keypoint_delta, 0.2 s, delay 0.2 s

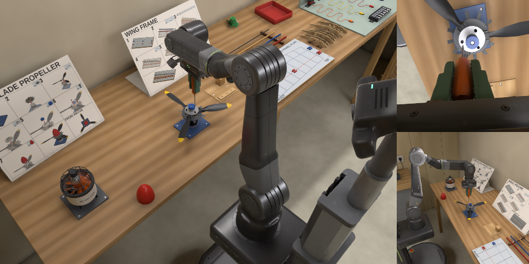R -13 845 977, 0 100 0, -60 0 80, 20. Base. Camera 1068, 0 75 67, 100 0 0

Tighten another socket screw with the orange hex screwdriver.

R491500503495500532504500470
